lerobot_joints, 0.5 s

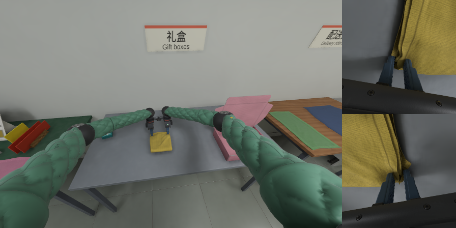R joints 70 13 -96 54 90 -82 -52, 882 -35 18, -29 -2 -96, 96 6 -29, 19. L joints 67 21 -90 61 86 -83 -47, 872 113 17, -28 -1 -96, -96 -6 28, 19. Torso joints 848. Base. Camera 154 -6 818, 78 -6 -63, -8 -100 0
{"right_j1.pos": 69.6, "right_j2.pos": 13.1, "right_j3.pos": -96.4, "right_j4.pos": 54.2, "right_j5.pos": 90.3, "right_j6.pos": -82.2, "right_j7.pos": -52.0, "right_grip.pos": 17, "left_j1.pos": 66.6, "left_j2.pos": 21.3, "left_j3.pos": -90.3, "left_j4.pos": 61.0, "left_j5.pos": 85.6, "left_j6.pos": -83.2, "left_j7.pos": -46.7, "left_grip.pos": 18, "t1.pos": 847.8, "forward.pos": 0.0, "left.pos": 0.0, "turn_left.pos": 0.0}

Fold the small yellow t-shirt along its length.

{"right_j1.pos": 69.4, "right_j2.pos": 12.6, "right_j3.pos": -96.2, "right_j4.pos": 52.9, "right_j5.pos": 91.0, "right_j6.pos": -83.5, "right_j7.pos": -52.8, "right_grip.pos": 13, "left_j1.pos": 66.2, "left_j2.pos": 20.6, "left_j3.pos": -89.7, "left_j4.pos": 59.1, "left_j5.pos": 87.5, "left_j6.pos": -85.3, "left_j7.pos": -48.2, "left_grip.pos": 13, "t1.pos": 847.3, "forward.pos": 0.0, "left.pos": 0.0, "turn_left.pos": 0.0}
